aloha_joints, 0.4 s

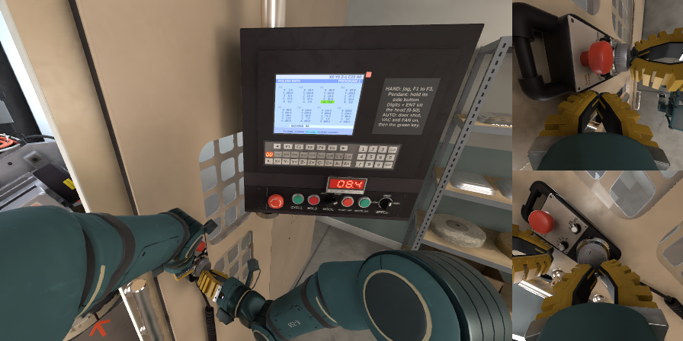R joints -45 59 6 114 138 61 41, 317 374 1130, 0 100 0, 77 0 -64, 5. L joints 59 -32 25 144 -37 33 156, 262 413 1204, 17 48 -86, -19 -84 -50, 0. Torso joints 186. Head 35 25. Camera 84 53 1617, 74 52 -42, 58 -82 0
[1.034, -0.562, 0.432, 2.507, -0.644, 0.573, 2.730, 0.00, -0.793, 1.030, 0.110, 1.990, 2.405, 1.067, 0.715, 0.06, 0.186, 0.616, 0.431]

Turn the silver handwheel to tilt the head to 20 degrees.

[1.034, -0.557, 0.438, 2.503, -0.646, 0.569, 2.731, 0.00, -0.772, 1.033, 0.104, 1.960, 2.369, 1.051, 0.745, 0.07, 0.186, 0.616, 0.431]
